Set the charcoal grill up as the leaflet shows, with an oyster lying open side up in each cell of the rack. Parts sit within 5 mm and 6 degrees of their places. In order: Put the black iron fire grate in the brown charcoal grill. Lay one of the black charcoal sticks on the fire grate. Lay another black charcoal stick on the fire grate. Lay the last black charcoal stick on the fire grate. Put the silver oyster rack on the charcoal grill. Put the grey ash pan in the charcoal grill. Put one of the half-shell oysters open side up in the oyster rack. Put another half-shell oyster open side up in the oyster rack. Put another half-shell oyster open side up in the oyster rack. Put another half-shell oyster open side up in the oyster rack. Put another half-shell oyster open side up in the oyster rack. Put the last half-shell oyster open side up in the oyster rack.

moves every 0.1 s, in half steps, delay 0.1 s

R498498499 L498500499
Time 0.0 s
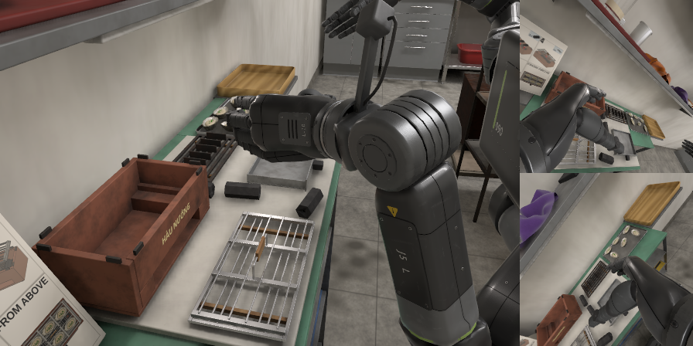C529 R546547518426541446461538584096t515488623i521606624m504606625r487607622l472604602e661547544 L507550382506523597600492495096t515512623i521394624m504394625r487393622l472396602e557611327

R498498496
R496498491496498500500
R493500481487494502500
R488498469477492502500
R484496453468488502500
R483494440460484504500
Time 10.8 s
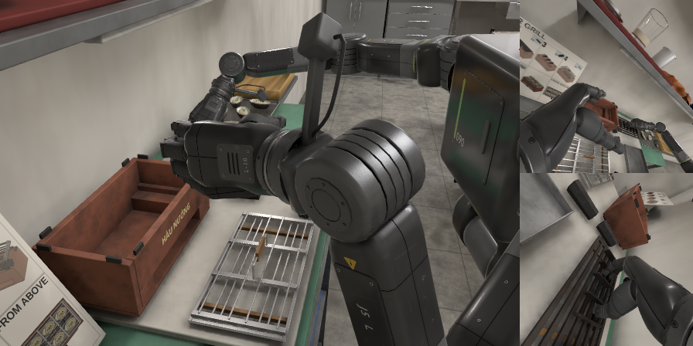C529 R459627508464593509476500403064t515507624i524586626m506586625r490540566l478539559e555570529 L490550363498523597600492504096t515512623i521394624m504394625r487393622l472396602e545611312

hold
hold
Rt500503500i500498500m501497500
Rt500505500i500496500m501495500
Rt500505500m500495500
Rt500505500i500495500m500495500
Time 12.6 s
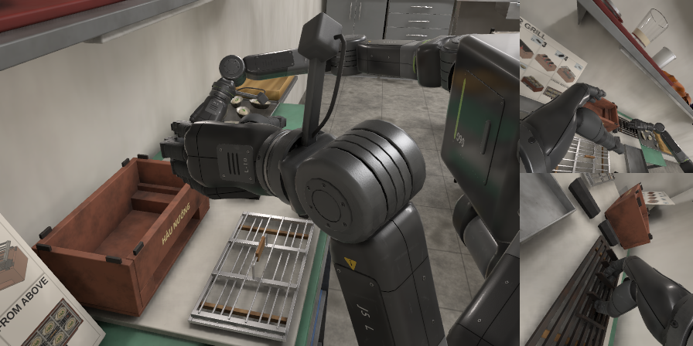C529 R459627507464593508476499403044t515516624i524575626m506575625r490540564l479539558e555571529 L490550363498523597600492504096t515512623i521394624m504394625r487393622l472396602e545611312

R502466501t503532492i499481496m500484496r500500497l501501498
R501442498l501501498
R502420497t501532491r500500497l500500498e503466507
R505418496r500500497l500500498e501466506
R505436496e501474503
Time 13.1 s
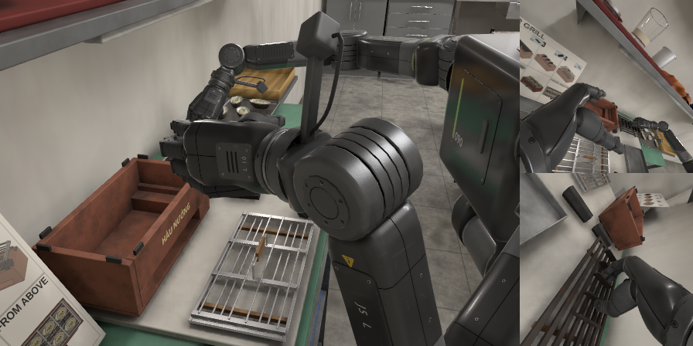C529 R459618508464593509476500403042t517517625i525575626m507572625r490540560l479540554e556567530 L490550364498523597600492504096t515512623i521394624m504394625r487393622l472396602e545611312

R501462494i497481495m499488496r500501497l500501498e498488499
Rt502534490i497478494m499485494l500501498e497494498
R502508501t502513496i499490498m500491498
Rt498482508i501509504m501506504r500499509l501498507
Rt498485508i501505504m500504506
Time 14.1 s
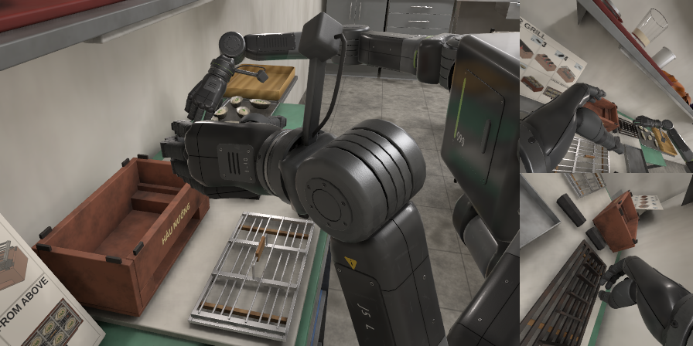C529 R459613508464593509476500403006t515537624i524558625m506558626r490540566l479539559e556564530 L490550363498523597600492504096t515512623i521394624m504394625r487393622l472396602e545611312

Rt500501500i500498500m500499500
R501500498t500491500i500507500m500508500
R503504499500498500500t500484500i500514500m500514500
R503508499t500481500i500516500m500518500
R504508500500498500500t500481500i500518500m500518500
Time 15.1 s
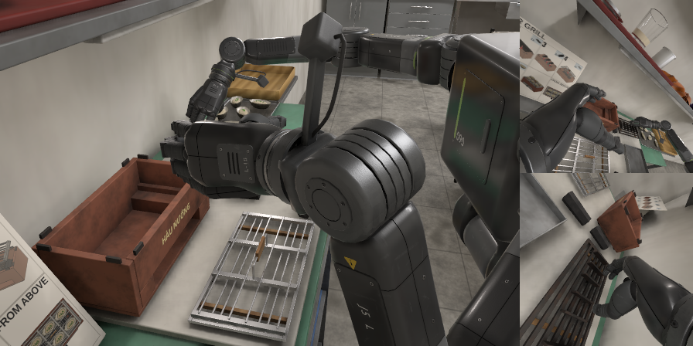C529 R460617508464593508478500402063t515508625i524586625m506585625r490540566l479539559e556566530 L490550363498523597600492504096t515512623i521394624m504394625r487393622l472396602e545611312

R503508499
R504508500500498500500
R504508500
R504510500502498501500
R503510499502498501500
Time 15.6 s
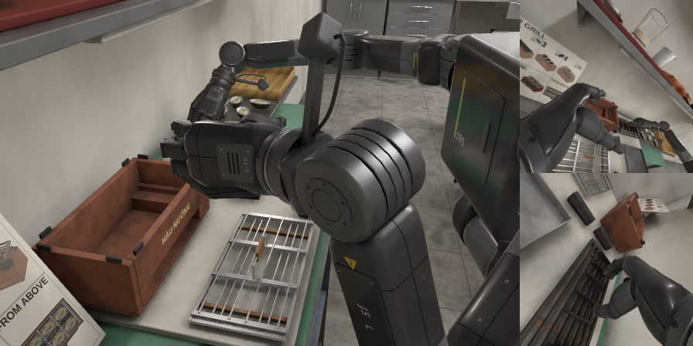C529 R460619508464593507480500402064t515507625i524586625m506586625r490540566l479539559e556567530 L490550363498523597600492504096t515512623i521394624m504394625r487393622l472396602e545611312

R503506499
R503502499
hold
hold
hold
R503512499
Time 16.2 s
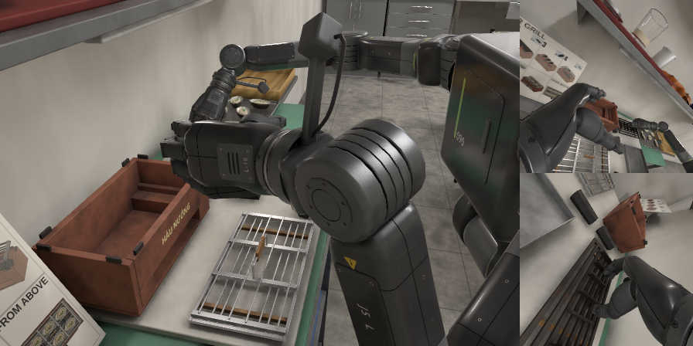C529 R461621508463593507481500402064t515507625i524586625m506586625r490540566l479539559e556568530 L490550363498523597600492504096t515512623i521394624m504394625r487393622l472396602e545611312

R503528499
R501534498
R501528498
R501514498
hold
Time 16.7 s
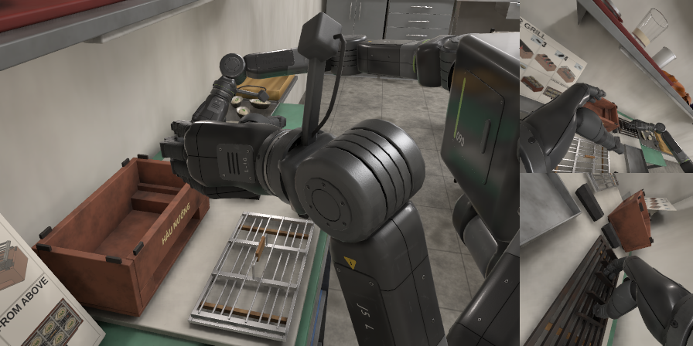C529 R461628508463593507481500402064t515507625i524586625m506586625r490540566l479539559e555571529 L490550363498523597600492504096t515512623i521394624m504394625r487393622l472396602e545611312

hold
Rt500502500i500497500m500497500
Rt500504500i500495500m500495500
Rm500495500
Rt500504500i500495500m500495500
Rt500504500i500495500m500495500
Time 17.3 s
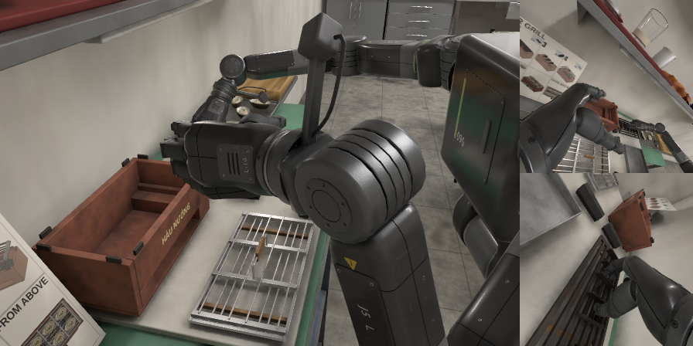C529 R461628508463593507481500402057t515511625i523583625m506581626r490540566l479539559e555571529 L490550363498523597600492504096t515512623i521394624m504394625r487393622l472396602e545611312

Rt500504500i500495500m500495500
Rt500504500i501495500m500495500
Rt500504500i501495500m500498500
Rt500499500i501495500m500500499
Ri500495500
Ri500495500
Ri500495500
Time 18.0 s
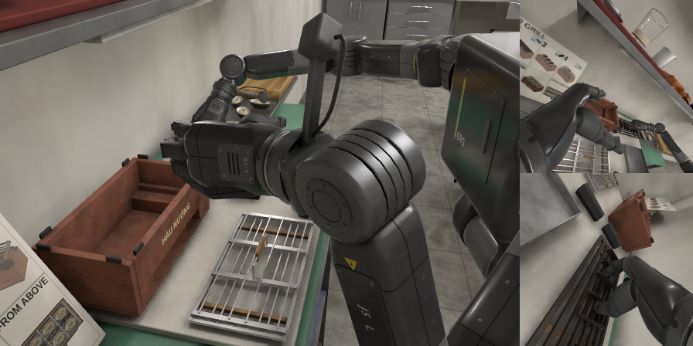C529 R461627508463593507481500402048t515513625i524576626m506577625r490540566l479539559e555571529 L490550363498523597600492504096t515512623i521394624m504394625r487393622l472396602e545611312

Rt500508499i500497500m500497500
Rt501522496i499490498m500491498r500500498l500501498
Rt503535491i498483496m500485496r500500497l501500497
Rt503536489i498481495m499483494l501500497
R502498501t503537489i498479495m499481494r500500497l501500497
R502484501r500500497
R502466501l500500498
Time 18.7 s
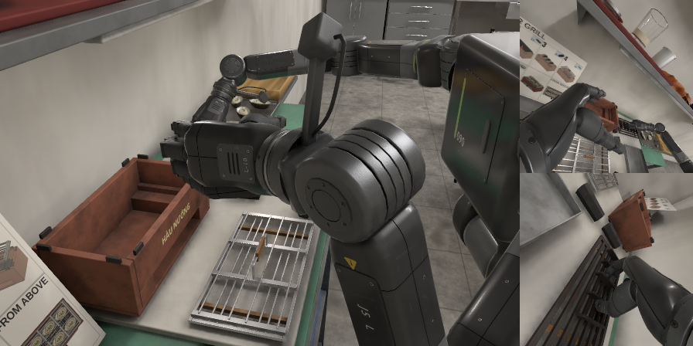C529 R461628508463593507481500402043t515518624i523575625m506575625r490540563l479539556e555571529 L490550363498523597600492504096t515512623i521394624m504394625r487393622l472396602e545611312

R502442501r500500497l500500498e503472507 L503498499
R502422497e500464507
R505420496t502538488i499480495r500501497l500501498
R504436493
R502460497
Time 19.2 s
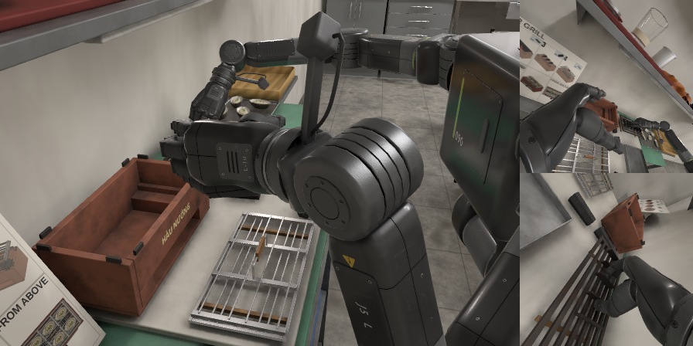C529 R461617508464593507481500402043t516517625i523575625m506574625r491540559l479540553e556566530 L490550364498523597600492504096t515512623i521394624m504394625r487393622l472396602e545611312

R502482497t501538488r499501499l500501499
hold
hold
Ri498481495r500501499l500501499
hold
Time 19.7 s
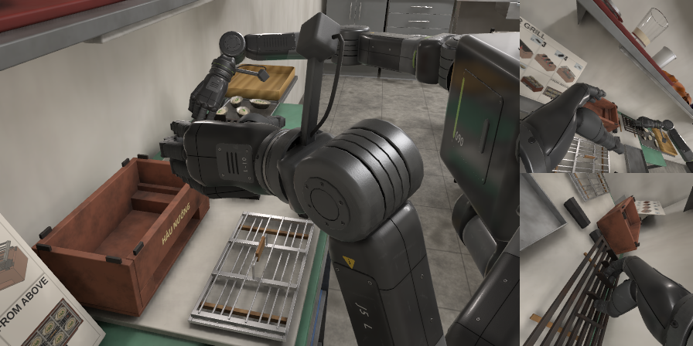C529 R461613508463593507481500402043t516517625i524574625m506574625r490541557l478541551e556564530 L490550363498523597600492504096t515512623i521394624m504394625r487393622l472396602e545611312

hold
hold
R500478481
R495460462
R489438437
R487428426
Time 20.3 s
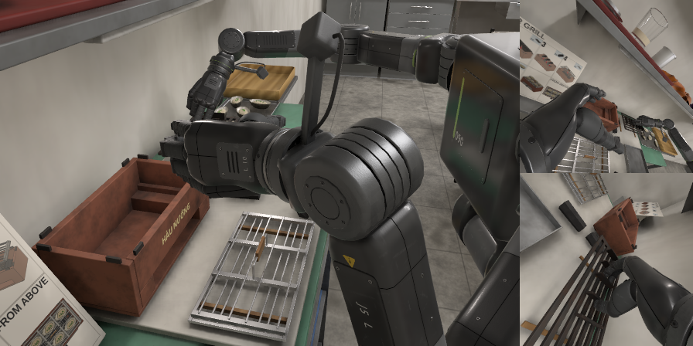C529 R460609504463593507481500402043t516517625i524575625m506574625r490542556l478542551e556563530 L490550364498523597600492504096t515512623i521394624m504394625r487393622l472396602e545611312

R486420416e472466480
R485418413e468464476
R486422412499502502500e465464473
R484430408e463466468
R484448401e462472462
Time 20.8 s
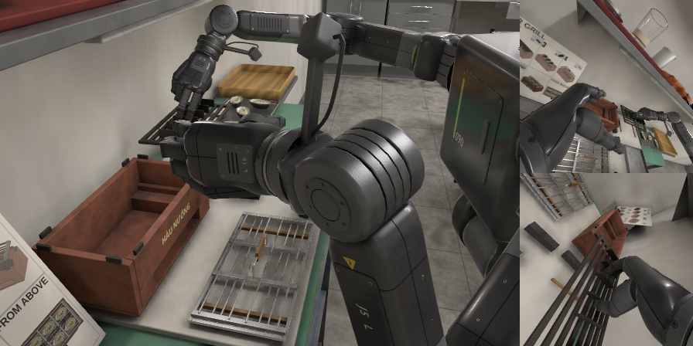C529 R455592484463593507480500402043t516517625i524575625m506574625r490542556l478542551e549556525 L490550363498523597600492504096t515512623i521394624m504394625r487393622l472396602e545611312

R482464392e456480457
R481488390500502500500e457484452
R480502391
R478498390501502503500
R483506391
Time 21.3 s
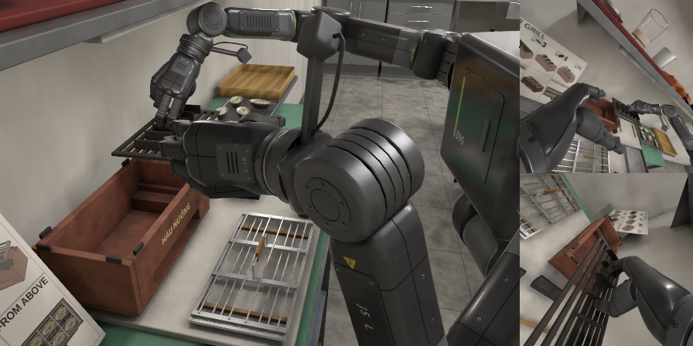C529 R450588458463593508479500402043t516517625i524575625m506575625r490542556l478542551e539551514 L490550363498523597600492504096t515512623i521394624m504394625r487393622l472396602e545611312

R480508391e457498436
R480506391e457496429
R480506391500502500500e456494419
R482504392e463498419
R483508398e467500416
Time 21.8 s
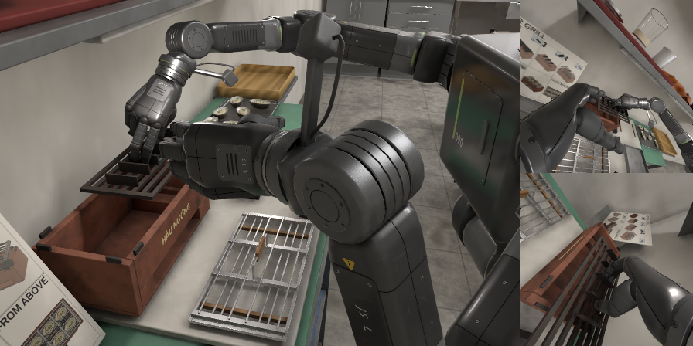C529 R444592431463593509478500402043t516517625i524575625m506575625r490542556l478542551e528551498 L490550363498523597600492504096t515512623i521394624m504394625r487393622l472396602e545611312

R486508404501502503500e471502418
R489500427e478500432
R493496451e489502453
R498496477e493502472
Re499500490
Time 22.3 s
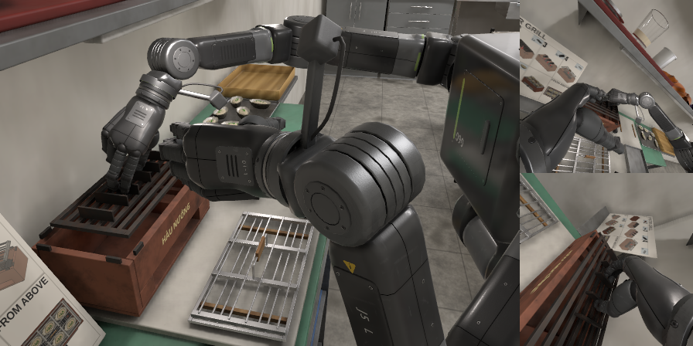C529 R440595412463592510477501403043t516517625i524575625m506575625r490542556l478542551e522551480 L490551363498523597600492504096t515512623i521394624m504394625r487393622l472396602e545611312

hold
Rt500537488r500501499
hold
hold
hold
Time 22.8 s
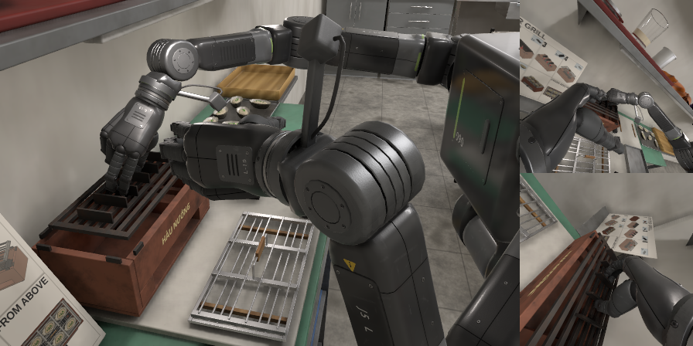C529 R440595411462592509477500403043t515517625i524574625m506575625r490543556l478542551e522551479 L490550363498523597600492504096t515512623i521394624m504394625r487393622l472396602e545611312

hold
R507490504
hold
hold
R505492503
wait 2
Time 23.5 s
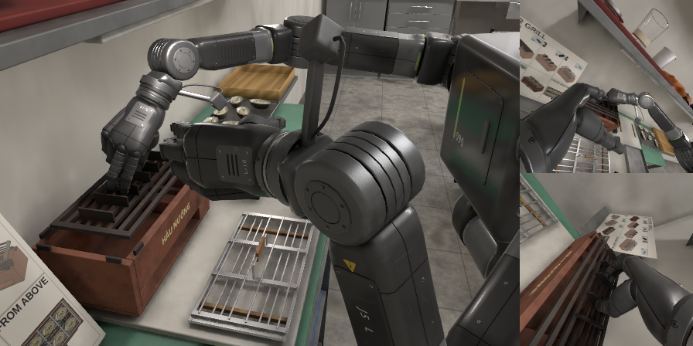C529 R441595412462592509477501403043t515517625i524575625m506575625r490543556l478542551e522551480 L490550363498523597600492504096t515512623i521394624m504394625r487393622l472396602e545611312

R503508502500504500500
R502522501498506499500
R502536501
R503538499e496520495
R504548500t503537488e500522500
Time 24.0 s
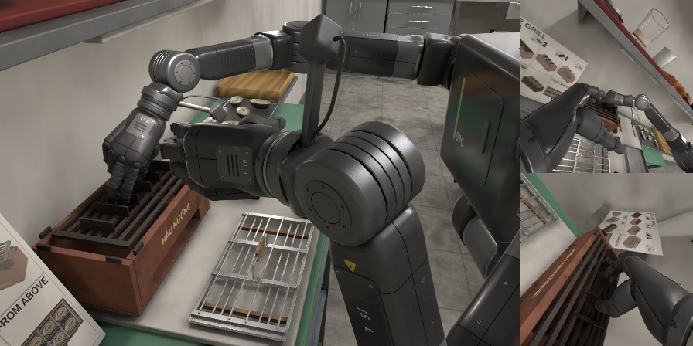C529 R440601412463593510474500403043t514517625i524574625m506575625r490543556l478542551e522554480 L490551363498523597600492504096t515512623i521394624m504394625r487393622l472396602e545611312

R506556501e500528500
R505554503e498530496
R503540502e499524494
R504528500
R504520500
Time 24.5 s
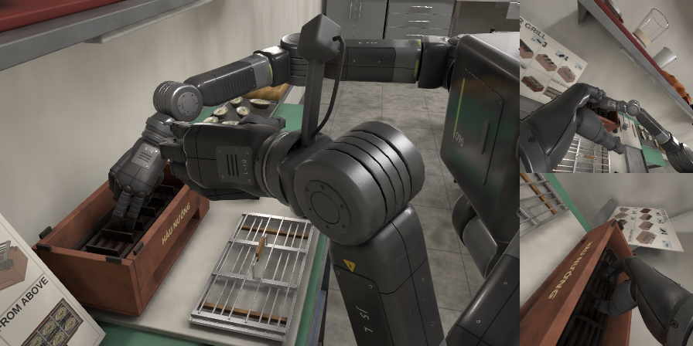C529 R440615412463593510475500403043t515517625i524575625m506575625r490543556l478542551e522560480 L490550363498523597600492504096t515512623i521394624m504394625r487393622l472396602e545611312

R505508503
R503498502
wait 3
R503498502t500520496i499490498m500491497
Rt500501500i500500501m500499500
Rt500499500i500501500m500501500
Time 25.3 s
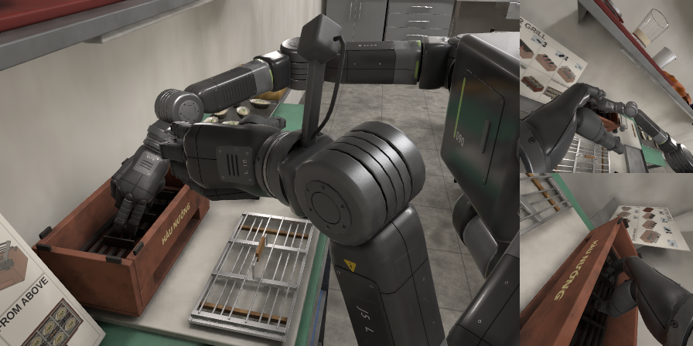C529 R440618412463592510475500403044t515516625i524575625m506575625r490543556l478542551e522562479 L490550363498523597600492504096t515512623i521394624m504394625r487393622l472396602e545611312

Rt500499500i500502500m500502500
Rt500499500m500502500
Rt500498500i500502500m500502500
Rt500492499i500508500m500508500r500499504l500499503
Rt500494500m500507500
Rt500497500i500505500m500504500r500498507l501498506
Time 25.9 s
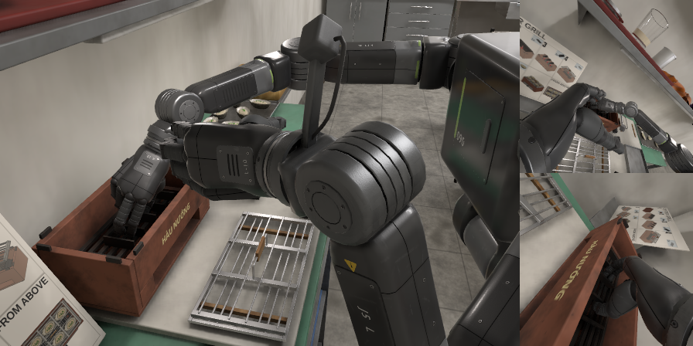C529 R440618412463592510475500403057t515510624i524582626m507582625r490542557l478541552e522563479 L490550363498523597600492504096t515512623i521394624m504394625r487393622l472396602e545611312

Rm500501500r500499504l500499503
R502486501r500500502
R502468501t500501500r500500502l500500502
R502444501
R503430502
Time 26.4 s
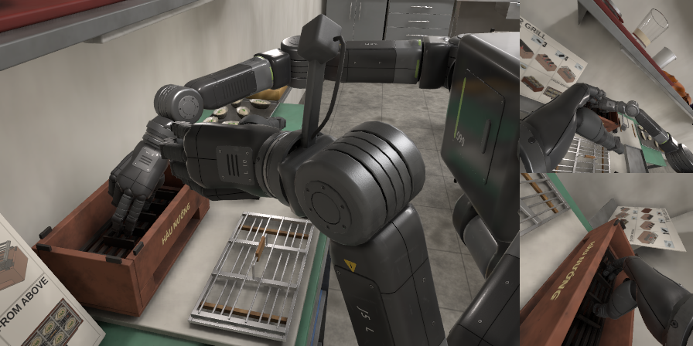C529 R440614412463592510475500403060t515509625i524584626m507584625r490541563l478540557e522562479 L490550363498523597600492504096t515512623i521394624m504394625r487393622l472396602e545611312

R520426510499502494500t500494500i500506500m500506500r500500502l500500502e506458518
R549434523495504485500t500489500i500511500m500512500e513458543
R576444537491506476500t500485500i499513500m500515500e521462565
R590454544488506469500i500510500l501499501e528474573
R597464548488506467500e533484577
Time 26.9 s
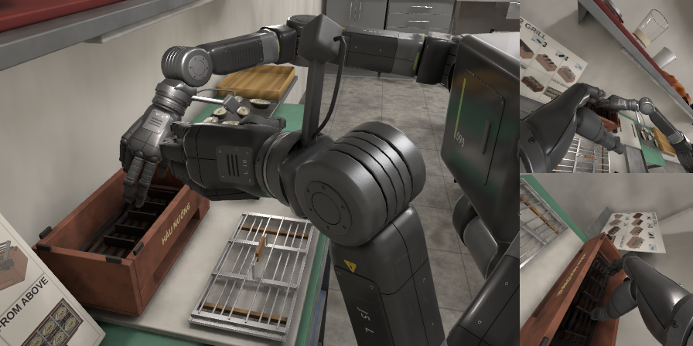C529 R451599416474596507472499404086t515496625i524597626m507597625r490541565l478540559e524552487 L490550363498523597600492504096t515512623i521394624m504394625r487393622l472396602e545611312

R597474548488506467500e533492572
R600482548486506466500e537498573
R600494548486506466500e542508573
R600508548486506466500e544514570
R598524547487506464500e548520567
